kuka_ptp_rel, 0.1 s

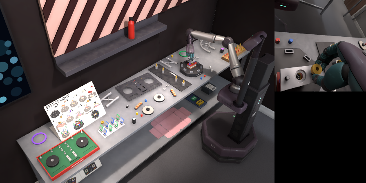R joints 21 51 56 55 -6 108 -113, 541 92 159, -1 0 -100, -77 63 1, 16, tips 15 32 124, 23 65 125, 6 61 124, -10 43 56, -22 42 51. Torso joints 444. Base. Camera -721 1803 1588, 57 -48 -67, -64 -77 -1

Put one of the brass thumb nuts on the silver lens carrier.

PTP_REL {A1 -1.75, A2 1.19, A3 -0.70, A4 -2.52, A5 -0.35, A6 2.11, A7 1.07}
GRIP(1.0)
